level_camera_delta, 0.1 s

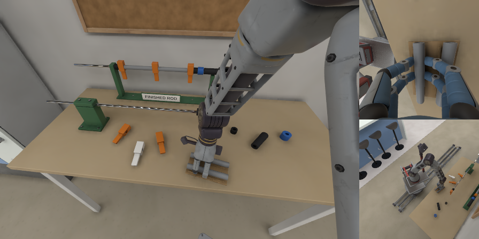R 83 539 281, -6 98 -17, 30 18 94, 15, tips 19 -15 145, 18 17 146, -18 16 145, -18 -15 145. Base. Head 30 44. Camera 561, 0 69 72, 100 0 0

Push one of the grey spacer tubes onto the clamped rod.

R509484511505499500485t500520490i500468483m500469484r500530484 B500500500
